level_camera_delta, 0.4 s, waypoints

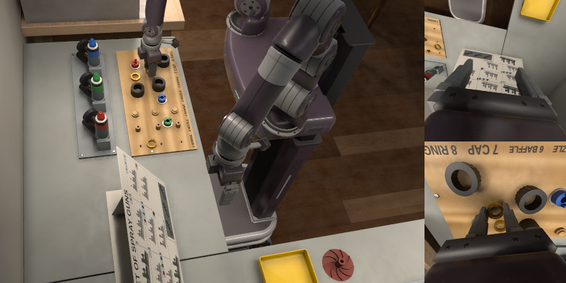R -48 1287 1178, -1 100 0, 39 0 -92, 35. L 164 957 528, 0 100 -1, 23 -1 -97, 94. Base. Camera 1315, 12 82 56, 99 -15 0

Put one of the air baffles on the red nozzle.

R477356439499506500495 L501500500500500500500 B500500500
